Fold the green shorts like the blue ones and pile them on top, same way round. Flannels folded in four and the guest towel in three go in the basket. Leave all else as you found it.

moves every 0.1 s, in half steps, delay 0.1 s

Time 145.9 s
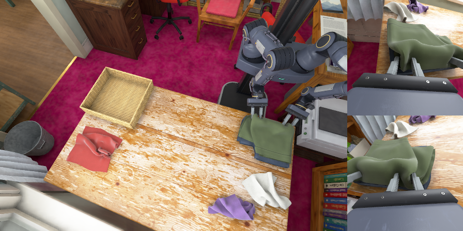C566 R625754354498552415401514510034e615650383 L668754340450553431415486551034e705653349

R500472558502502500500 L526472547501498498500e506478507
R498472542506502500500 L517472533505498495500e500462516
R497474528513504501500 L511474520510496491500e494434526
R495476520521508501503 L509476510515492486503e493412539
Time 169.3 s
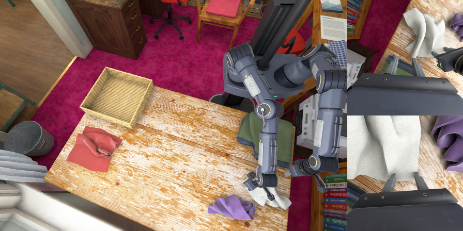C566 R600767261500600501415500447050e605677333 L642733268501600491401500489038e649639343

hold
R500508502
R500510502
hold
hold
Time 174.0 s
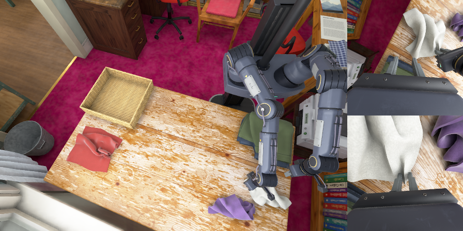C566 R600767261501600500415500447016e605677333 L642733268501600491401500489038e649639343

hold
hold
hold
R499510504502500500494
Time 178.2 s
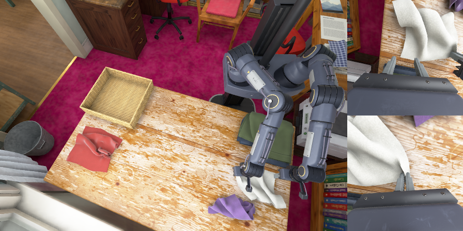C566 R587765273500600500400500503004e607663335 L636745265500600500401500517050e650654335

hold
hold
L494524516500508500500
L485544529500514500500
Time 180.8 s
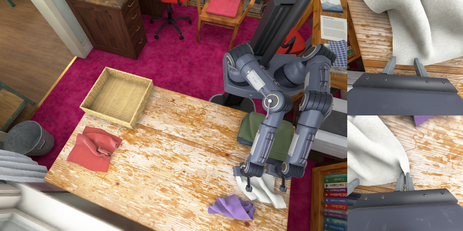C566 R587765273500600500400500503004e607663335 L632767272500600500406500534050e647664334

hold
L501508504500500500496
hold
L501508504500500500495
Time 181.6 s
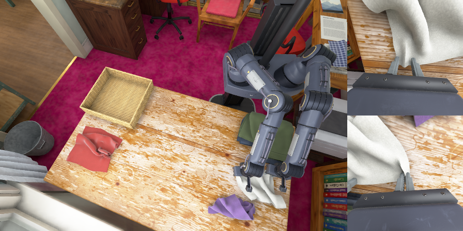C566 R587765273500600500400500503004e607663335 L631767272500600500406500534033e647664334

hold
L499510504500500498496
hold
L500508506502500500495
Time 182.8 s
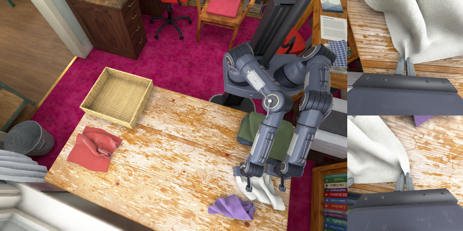C566 R587765273500600500400500503004e607663335 L630767272500600500406500534005e647664334

hold
L499508504
L499508504500500500490
hold
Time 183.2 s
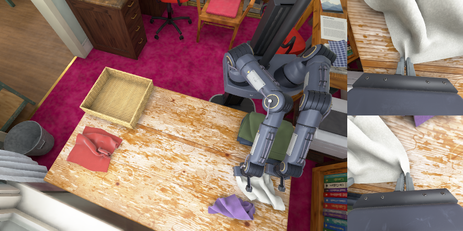C566 R587765273500600500400500503004e607663335 L630767272501600500406501534004e646664335

hold
R500490502500500502500e507496502 L500494506500484500500
R499480504500498502500e509490504 L500480506500468502500
R500474506 L501468504500462502500
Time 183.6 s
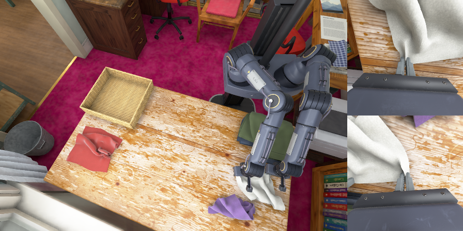C566 R587763272500600500400500503004e607663335 L630766273501600500404500527004e646663335

R500472506500498500500 L500464502500464500500
R501470504 L500462502500470500500
R499470504 L501462504500480500500
R500466502500502500500 L500460502
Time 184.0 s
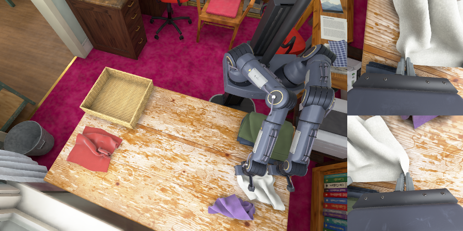C566 R586757273500600500400500501004e608659337 L630758273500600500400500504004e645658337

R501464504 L500460502
R501462504 L502460501500500502500
R499460504500502498500 L503460503
R499458504 L500458502
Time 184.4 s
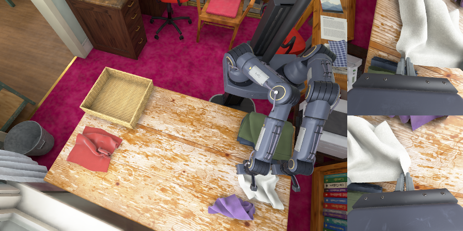C566 R586749273500600500400500502004e609653338 L630750273499600500400499502004e645652339

R500456506 L499458502
R501458506500502500500e506480509 L500458502500502500500
R500456502 L502458501
R501456504502502500500 L502458501
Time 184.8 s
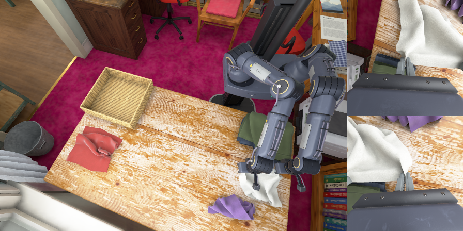C566 R586740274501600500400501503004e609647341 L630740273499600500400499503004e647646340

R499454504 L500456502500500502500
R499454504500502500500 L501456504
R501456506 L501458504
R501456506500502498500 L501458504500500500500
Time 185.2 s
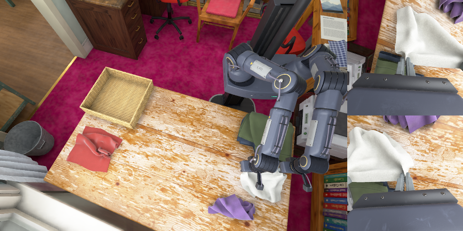C566 R586730274501600500400501504004e609642343 L630731273498600501400498504004e648641342

R501456506 L500456502
R499456504500502500500 L500456502
R501456504500502500500e502486510 L500458502500500502500
R500458506 L501458504
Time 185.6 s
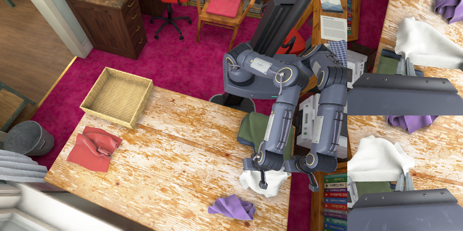C566 R586720275502600500400501505004e608637346 L630721273498600501400498504004e649637344

R501460506 L501460506500502500500e501486510
R501458506500502500500 L501456504e499486511
R500456506 L501458504
R500456506 L501456504
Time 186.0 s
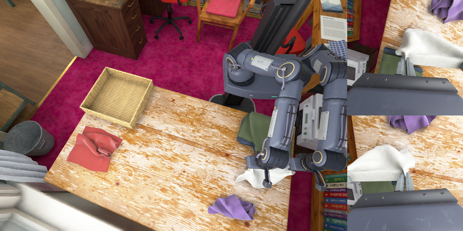C566 R586711276502600500400502505004e609633348 L630712273498600501400498506004e650633347

R501458506500502498500 L501458506500500502500
R502458508 L501456506
R500456508 L501458506
R500456506 L500456506
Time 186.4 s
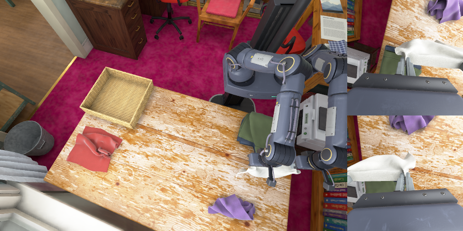C566 R586702277502600500400502506004e607629351 L630703274497600501400497506004e652629348

R500458506 L502458508
R500458508500502500500 L501456506
R502456508e495492505 L502456508500500502500
R502454508e495494505 L502456508
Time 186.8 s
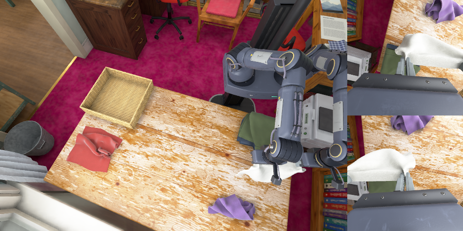C566 R586692278502600500400502506004e606625353 L630693275497600501400497506004e653627350

R502456508e493494504 L501456506
R500458508500502498500e490492502 L501458506500500500500
R500460506 L500460508
R501474506 L500474506
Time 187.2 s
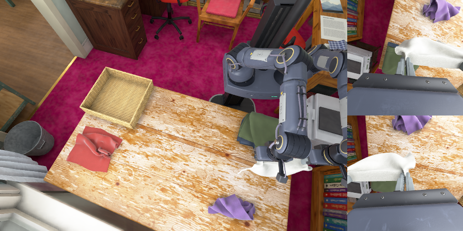C566 R586683279503600500400503507004e605623355 L630684276497600501400496506004e654625351

L501492504
hold
hold
hold
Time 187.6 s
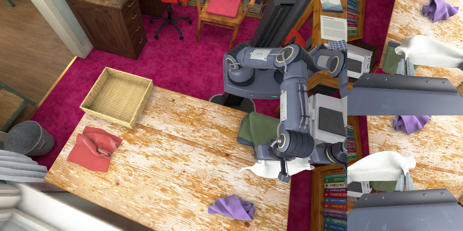C566 R586680279503600500400503507004e605622356 L630681276497600501400497506004e655624351

hold
hold
L501502504
hold
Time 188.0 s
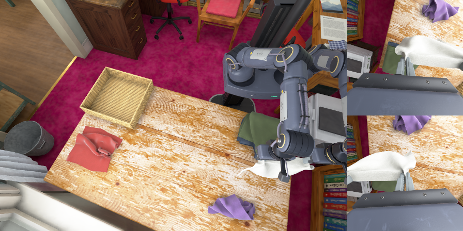C566 R586680279503600500400503507004e605622356 L630682276497600501400497506004e655624351

hold
hold
hold
hold
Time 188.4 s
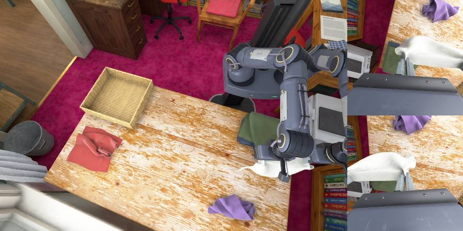C566 R586680279503600500400503507004e605622356 L630682276497600501400497506004e655624351

hold
hold
hold
hold
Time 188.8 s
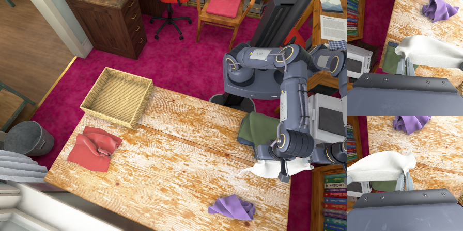C566 R586680279503600500400503507004e605622356 L630682276497600501400497506004e655624351

hold
hold
hold
hold
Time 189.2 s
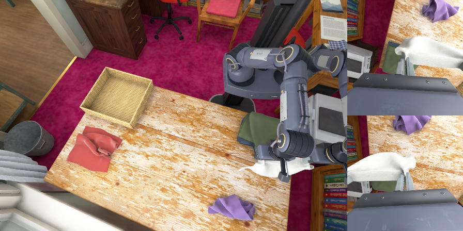C566 R586680279503600500400503507004e605622356 L630682276497600501400497506004e655624351

hold
hold
hold
hold
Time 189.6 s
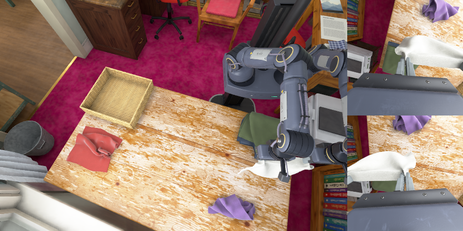C566 R586680279503600500400503507004e605622356 L630682276497600501400497506004e655624351

hold
hold
hold
hold
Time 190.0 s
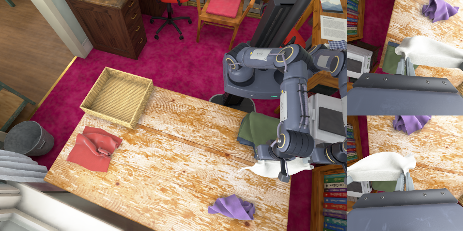C566 R586680279503600500400503507004e605622356 L630682276497600501400497506004e655624351

hold
hold
hold
hold
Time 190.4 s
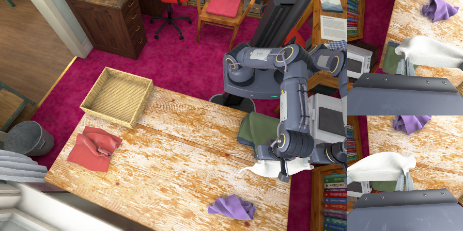C566 R586680279503600500400503507004e605622356 L630682276497600501400497506004e655624351

hold
hold
hold
hold
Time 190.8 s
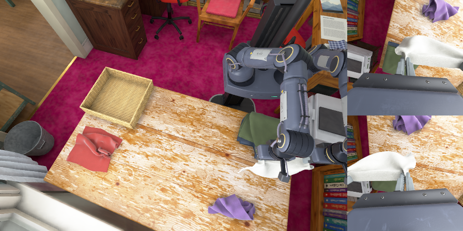C566 R586680279503600500400503507004e605622356 L630682276497600501400497506004e655624351

hold
hold
hold
hold
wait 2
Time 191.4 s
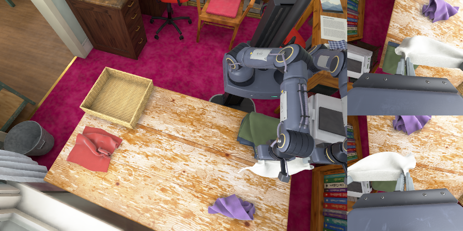C566 R586680279503600500400503507004e605622356 L630682276497600501400497506004e655624351

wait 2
B499498499
B497492496
L501500504498500500500 B493483492
B489473487
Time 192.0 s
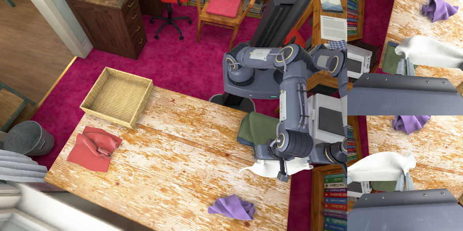C566 R585680280503600500400503507004e603622357 L629682277496600501400496507004e653624352

B484462482
B480454478
B477448474
B475443471
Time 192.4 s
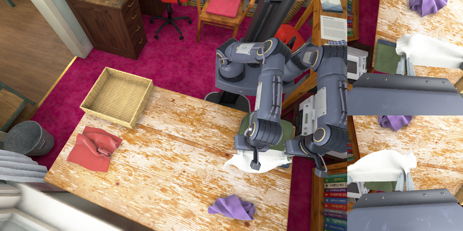C566 R563680290503600500401503512004e585622366 L607682285496600501401496512004e635624359

B474439470
L499502504500502500500 B473437469
B473437469
L499500504 B474441471
